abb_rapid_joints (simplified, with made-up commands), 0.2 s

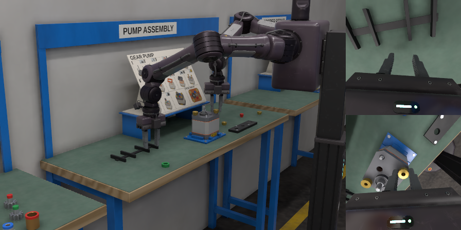R joints 104 5 -109 101 -70 10 66, 390 43 981, 0 0 -100, -87 -50 0, 25. L joints 98 53 -125 77 -63 11 -90, 523 406 899, 0 0 -100, -42 -91 0, 43. Torso joints 792. Base. Camera -281 1793 1444, 44 -86 -26, -89 -46 1
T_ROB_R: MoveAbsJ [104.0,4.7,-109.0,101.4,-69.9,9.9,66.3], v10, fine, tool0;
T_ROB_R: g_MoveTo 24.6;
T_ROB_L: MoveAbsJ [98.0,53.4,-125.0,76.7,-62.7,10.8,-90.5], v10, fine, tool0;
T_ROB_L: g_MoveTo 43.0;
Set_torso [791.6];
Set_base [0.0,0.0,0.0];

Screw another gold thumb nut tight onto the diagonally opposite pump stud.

T_ROB_R: MoveAbsJ [103.8,4.6,-109.0,101.3,-69.9,9.9,95.3], v10, fine, tool0;
T_ROB_R: g_MoveTo 0.0;
T_ROB_L: MoveAbsJ [97.9,53.4,-125.1,76.6,-62.6,10.9,-90.5], v10, fine, tool0;
Set_base [0.0,0.1,0.0];
